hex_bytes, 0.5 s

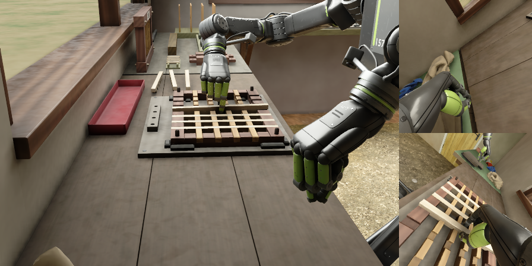R 55 345 1095, -1 100 -5, 4 -5 -100, 1, tips 15 36 124, 16 60 125, 7 45 63, -10 42 56, -22 42 51. L 158 293 522, 1 100 1, 98 -1 21, 0, tips 14 -38 123, 19 -49 125, 6 -44 68, -10 -41 60, -21 -40 55. Base. Camera 378, 0 36 93, 100 1 0

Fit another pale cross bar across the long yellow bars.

803816839800800800FFF80B84F7DB8197997D08008008008068137F88008008008028047FD800800800FFF800800800800800800800800800800800800800800800800800800
